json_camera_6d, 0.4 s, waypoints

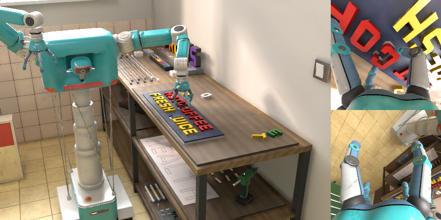R -583 -207 1802, 1 92 40, 94 -15 31, 126, tips 0 -73 123, 72 0 123, 0 72 123, -72 0 123. L 92 -40 2059, 5 92 40, -94 18 -30, 55, tips 0 34 123, 98 0 107, 0 -35 123, -98 0 106. Base. Camera 844, -2 -92 -40
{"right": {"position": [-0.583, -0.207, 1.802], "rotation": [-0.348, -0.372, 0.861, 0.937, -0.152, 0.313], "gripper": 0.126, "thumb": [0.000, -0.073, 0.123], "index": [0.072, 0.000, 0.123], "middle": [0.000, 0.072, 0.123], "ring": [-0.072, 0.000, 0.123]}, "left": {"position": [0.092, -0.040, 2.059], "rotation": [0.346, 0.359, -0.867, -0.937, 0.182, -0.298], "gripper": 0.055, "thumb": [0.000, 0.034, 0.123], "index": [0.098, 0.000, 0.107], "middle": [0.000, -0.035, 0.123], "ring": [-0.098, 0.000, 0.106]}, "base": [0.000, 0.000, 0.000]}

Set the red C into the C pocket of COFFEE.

{"right": {"position": [-0.584, -0.207, 1.802], "rotation": [-0.348, -0.371, 0.861, 0.937, -0.152, 0.313], "gripper": 0.126, "thumb": [0.000, -0.073, 0.123], "index": [0.072, 0.000, 0.123], "middle": [0.000, 0.072, 0.123], "ring": [-0.072, 0.000, 0.123]}, "left": {"position": [0.092, -0.040, 2.059], "rotation": [0.345, 0.359, -0.867, -0.938, 0.179, -0.298], "gripper": 0.041, "thumb": [0.000, 0.024, 0.121], "index": [0.098, 0.000, 0.106], "middle": [0.000, -0.022, 0.120], "ring": [-0.099, 0.000, 0.106]}, "base": [-0.001, 0.000, -0.001]}
